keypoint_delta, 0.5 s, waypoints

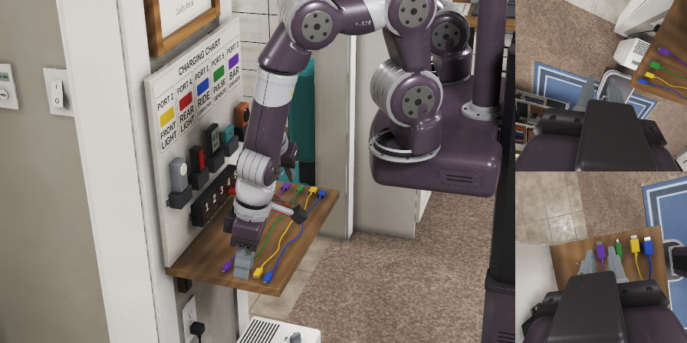R 32 934 1792, 18 86 48, 93 1 -37, 26. L -61 853 1260, -17 99 4, 20 -1 98, 27. Base. Camera 983, -2 46 89, 100 4 0

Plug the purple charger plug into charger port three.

R499532507500500499500500498 L500501500500501500500501500 B500500500
